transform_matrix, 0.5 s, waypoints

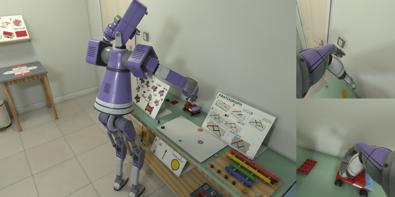R 492 -324 72, 15 35 -92, 91 -41 0, 43, tips 15 18 124, 23 75 125, 6 76 125, -10 41 66. L 530 226 582, 41 -64 -65, -81 -58 6, 96, tips 15 12 123, 21 -106 124, 4 -106 125, -13 -107 122. Base. Camera -1012 -928 981, 72 50 -48, 56 -83 -1
right matrix: 0.378 0.913 0.152 0.492 0.843 -0.407 0.351 -0.324 0.382 -0.004 -0.924 0.072; gripper: 0.043; thumb: 0.015 0.018 0.124; index: 0.023 0.075 0.125; middle: 0.006 0.076 0.125; ring: -0.010 0.041 0.066
left matrix: 0.416 -0.810 0.413 0.530 -0.502 -0.584 -0.638 0.226 0.758 0.058 -0.650 0.582; gripper: 0.096; thumb: 0.015 0.012 0.123; index: 0.021 -0.106 0.124; middle: 0.004 -0.106 0.125; ring: -0.013 -0.107 0.122
base: 0.000 0.000 0.000

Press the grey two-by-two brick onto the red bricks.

right matrix: 0.380 0.921 0.090 0.457 0.844 -0.385 0.375 -0.312 0.379 -0.066 -0.923 0.085; thumb: 0.015 0.017 0.124; middle: 0.007 0.076 0.125; ring: -0.010 0.041 0.065
left matrix: 0.417 -0.810 0.413 0.531 -0.503 -0.584 -0.638 0.226 0.757 0.058 -0.650 0.581
